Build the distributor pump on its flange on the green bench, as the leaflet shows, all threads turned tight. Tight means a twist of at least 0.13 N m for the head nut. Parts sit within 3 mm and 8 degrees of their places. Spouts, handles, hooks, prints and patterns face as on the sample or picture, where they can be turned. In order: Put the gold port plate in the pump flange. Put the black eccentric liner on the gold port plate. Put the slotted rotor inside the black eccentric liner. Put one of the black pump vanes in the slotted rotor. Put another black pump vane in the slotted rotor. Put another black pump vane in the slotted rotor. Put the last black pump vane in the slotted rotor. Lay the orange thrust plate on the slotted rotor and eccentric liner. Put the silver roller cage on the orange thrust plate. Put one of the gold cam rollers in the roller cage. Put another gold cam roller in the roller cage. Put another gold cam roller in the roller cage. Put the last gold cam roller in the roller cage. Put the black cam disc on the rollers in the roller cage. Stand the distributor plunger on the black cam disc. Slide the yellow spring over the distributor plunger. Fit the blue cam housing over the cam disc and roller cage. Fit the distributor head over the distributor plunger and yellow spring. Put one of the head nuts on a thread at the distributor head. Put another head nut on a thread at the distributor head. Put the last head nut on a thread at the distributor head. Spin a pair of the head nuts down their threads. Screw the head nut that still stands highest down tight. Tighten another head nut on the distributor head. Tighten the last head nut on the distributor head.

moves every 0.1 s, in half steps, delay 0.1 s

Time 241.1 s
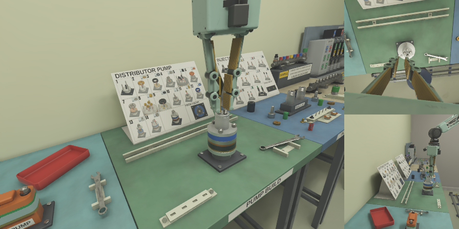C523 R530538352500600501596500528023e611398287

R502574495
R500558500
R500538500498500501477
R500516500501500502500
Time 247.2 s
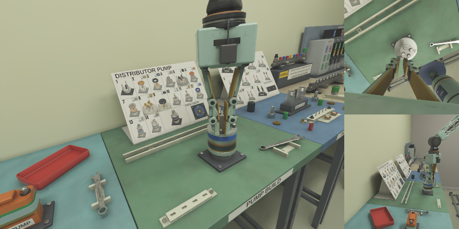C523 R529554351500600500600500493013e605402291

hold
R498498501500504500500
R498498501500518500500
R496498500500532500500
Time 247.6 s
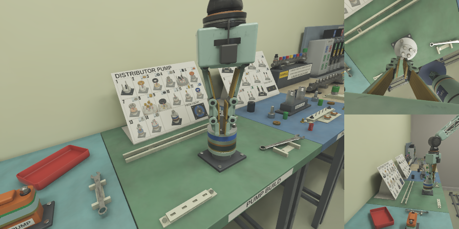C523 R529554351500600500600500492012e605402291

R496500500500542500500
R494500501500546500500
R496500502501540502500
R496498502501530502500
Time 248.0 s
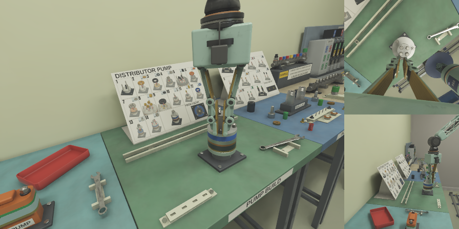C523 R528554351501600499593499464011e604402291

R498498501501518502500
hold
hold
R498498501500514500500
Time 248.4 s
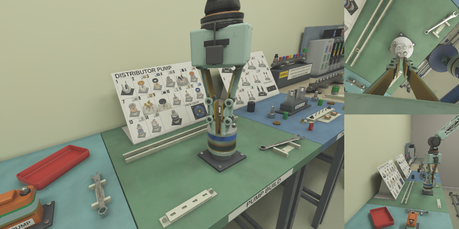C523 R528554352500600500588500452011e605402291

R496498502500526500500
R496500502500532500500
R496500502501530502500
hold
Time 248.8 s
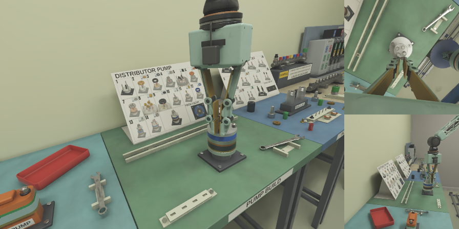C523 R528554352501600500581499441011e604403292

R498500501501508502500
hold
hold
R496500502500516500500
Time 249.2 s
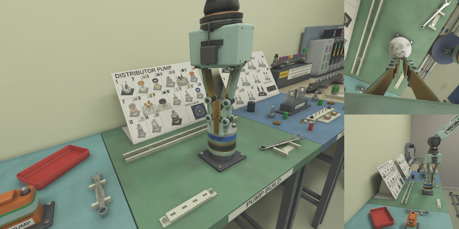C523 R528554352500600500576500435011e604402292

R496500502500528500500
R496500502500530500500
R496500502501526502500
R499500503501518502500
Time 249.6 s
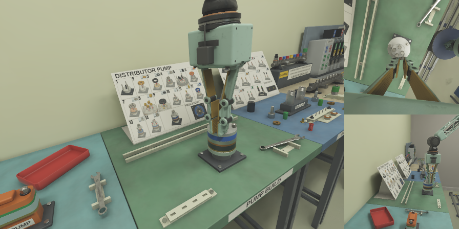C523 R527554352501600499566499425012e604403292

hold
hold
R499500503500512500500
R497500504500524500500
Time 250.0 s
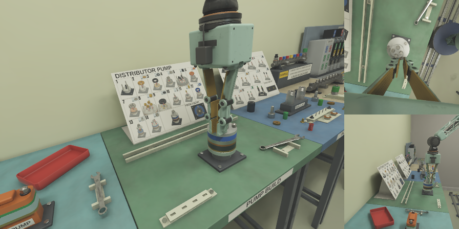C523 R527554352500600500560500420012e604403292

R497500504500528500500
R497500504503524501500
R499500503503516501500
hold
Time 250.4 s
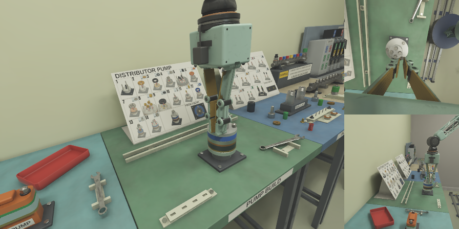C523 R527554353500600499546499411012e603403292

hold
R498500501500500500510
hold
hold
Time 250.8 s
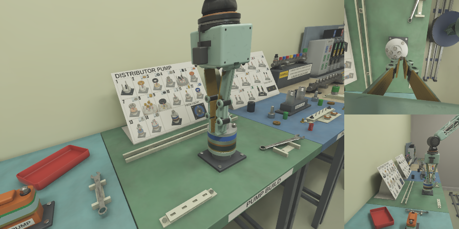C523 R527554353500600500543500410012e603403292

hold
R502500499500496500500
R504500498500476500500
R503500496500452500500
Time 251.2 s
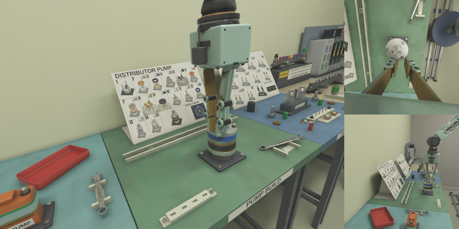C523 R527554353500600500544500410022e603403292

R504500495500432500500
R506500494500422500500
R507500496500418500500
R507500496500416500500
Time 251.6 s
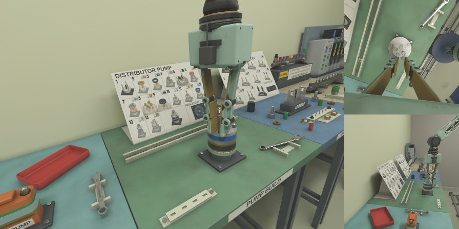C523 R528553352500600500579500438022e604402291

R505500497500426500500
R506500499500444500478
R503500501500466500500
R502500499500484500500
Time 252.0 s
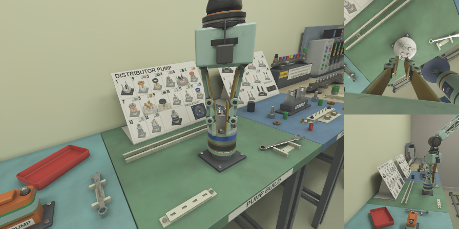C523 R529553351500600500599500486022e605402291

hold
hold
hold
hold
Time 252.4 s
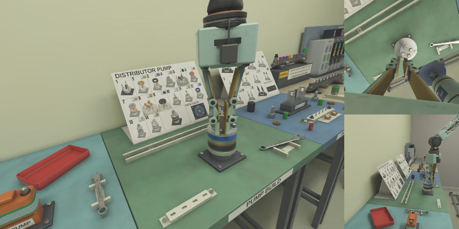C523 R529553351500600500600500493012e605402291

R497500499500510500500
R496500500500526500500
R496500500498540501500
R494500501498546501500
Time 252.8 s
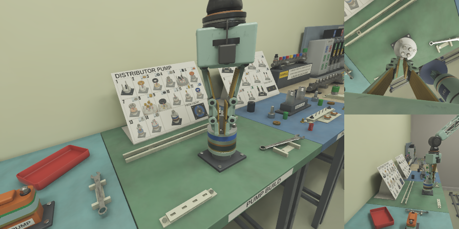C523 R529553351500600501599500485012e605402291

R495500503498544501500
R495500503500538500500
R496500502501524502500
R498500501501510502500
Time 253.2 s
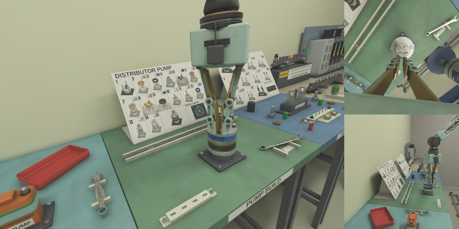C523 R528553352501600499590499455011e604403292

hold
hold
R498500501500516500500
R496500502500532500500
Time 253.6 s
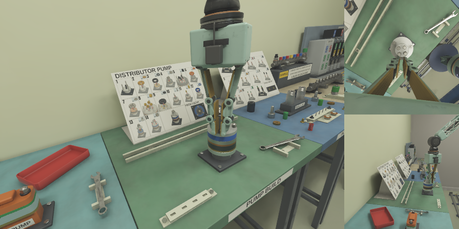C523 R528553352500600500587500451010e604402292

R495500503501544502500
R495500503501548502500
R495500503501544502500
R497500504500536500500
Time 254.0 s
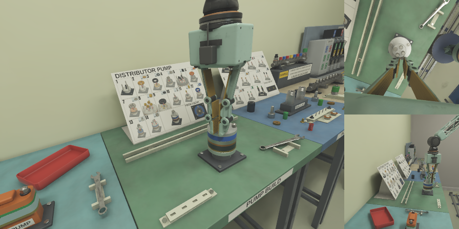C523 R528553352500600500572500430011e604403292

R497500504501522502500
R498500501501510502500
hold
hold
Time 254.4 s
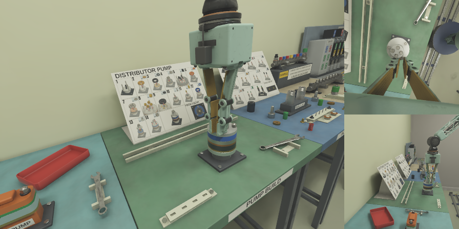C523 R527553352500600499559499419012e604403292

R498500501500500500511
hold
hold
hold
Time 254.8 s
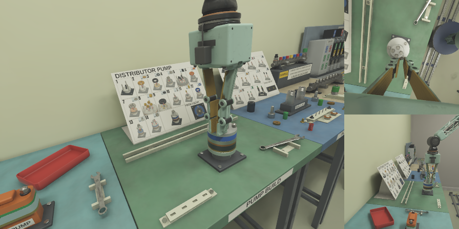C523 R527553352500600499559499419020e604403292

hold
hold
R502478499
R502454499
R503432501500498500500
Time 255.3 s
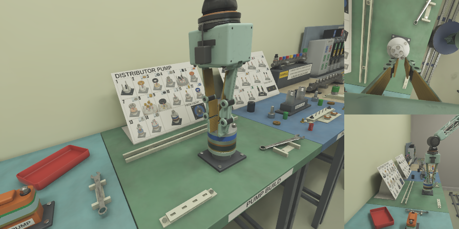C523 R527552352500600499559499419023e604402292

R501428502500490500500
R506436503500464500500
R513454507500436500500
R513474511499420498500
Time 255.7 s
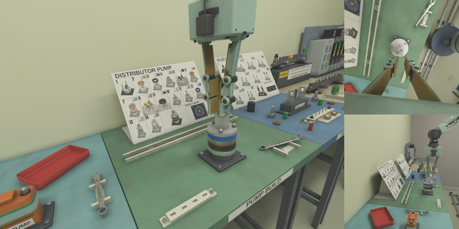C523 R528538352500600500567500426023e610399287

R516482509499418498500
R515490510500418500500
R517494511500418500500
R515496510502418499500
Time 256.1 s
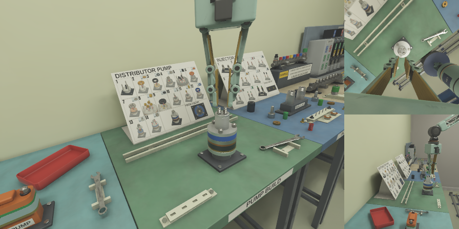C523 R531533355500600500597500476023e613397287

R516496509502418499500
R515498508502418499500
R516500509500418500500
R515500510499418498500
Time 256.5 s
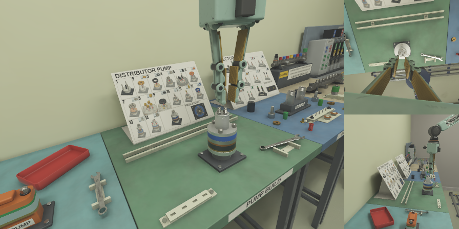C523 R534533357500600500594500535023e615396287

R516500512499418498500
R515502510500418500500
R515504508502418499500
R515504508502418499500
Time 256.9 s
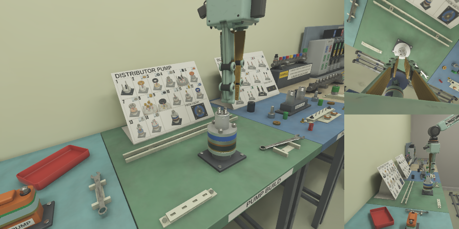C523 R537533359500600499557501582023e616396288

R514508509500418500500
R517512511500418500500
R516518509500420500500
R515532508500424500500
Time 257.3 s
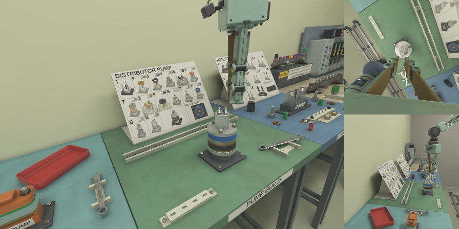C523 R541535361500600500500500600023e618396289

R511546508502436499500
R506564506502462499500
R503572501500486500500
R500562500
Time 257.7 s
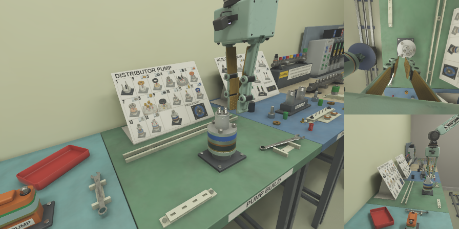C523 R543544362500600500457500590023e616398292

R502540499500500500477
R500518500503502501500
R500506500
hold
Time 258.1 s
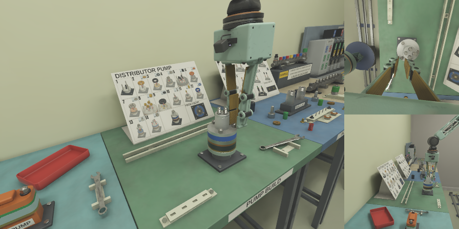C523 R543554362500600500456500590018e612400295

hold
hold
R500498500500504500500
R499498498500520500500
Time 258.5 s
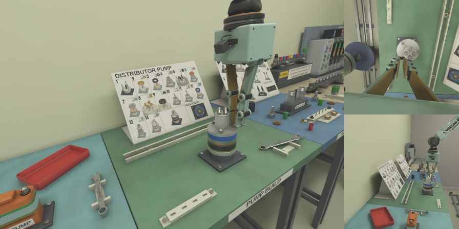C523 R543554362500600500456500590011e612400295

R501498497500538500500
R500498496500550500500
R500498496500556500500
R500498496498558501500
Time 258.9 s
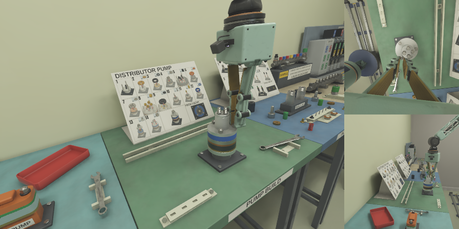C523 R544554361500600501478500598011e612400295

R500498496498556501500
R500498496498552501500
R498498496500542500500
R499498498500524500500
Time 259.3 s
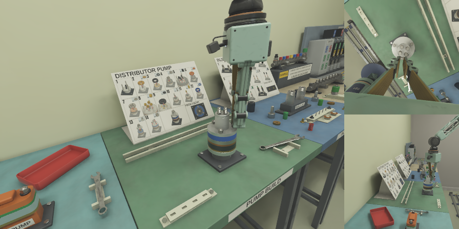C523 R544554360500600500517500599011e613400294

R499498498500510500500
R500498500
hold
R500498500500502500512
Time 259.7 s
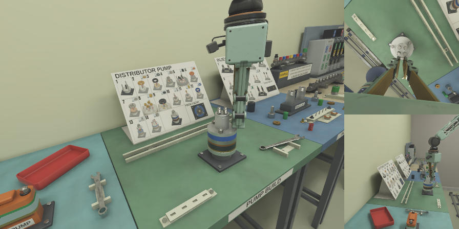C523 R543554360500600500526500596011e613400294

hold
hold
hold
hold
hold
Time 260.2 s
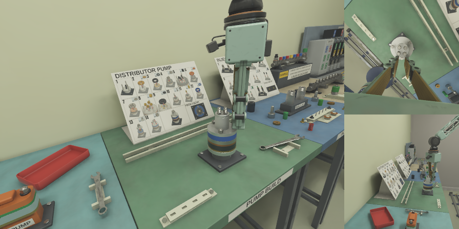C523 R543553360500600500527500596023e613400294

R500484500
R500462500
R500428500
R498408501
R491400505
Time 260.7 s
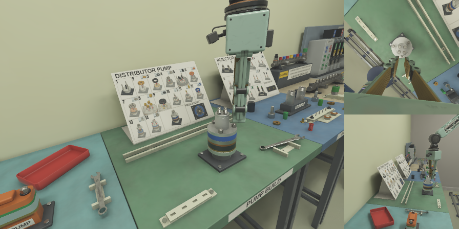C523 R543546360500600500527500596023e615398291

R482410512500500500540
R460426526497500499540
R440440536497500499540
R434460542499500498540
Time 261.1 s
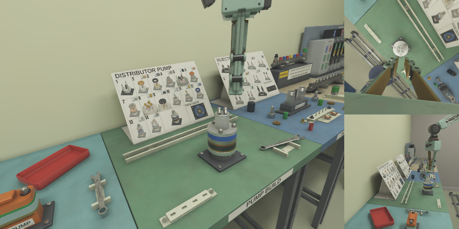C523 R540526363499600501527500596028e619395288

R445470534500500500540
R463482524501500502540
R478492514501500502531
R491496505
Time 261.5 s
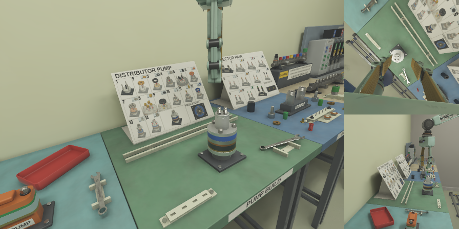C523 R528519370501600500527500596083e611400293

hold
hold
hold
hold
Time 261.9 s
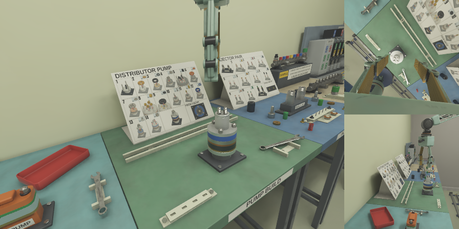C523 R527519370500600500527500596100e611400294

hold
hold
hold
hold
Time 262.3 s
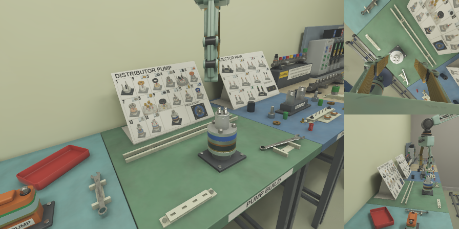C523 R527519370500600500527500596100e611400294

hold
hold
hold
hold
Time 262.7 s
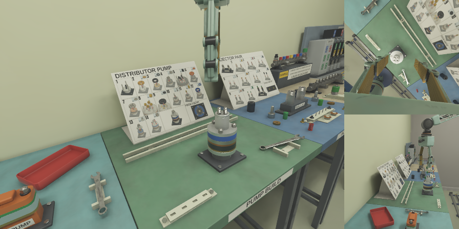C523 R527519370500600500527500596100e611400294

done
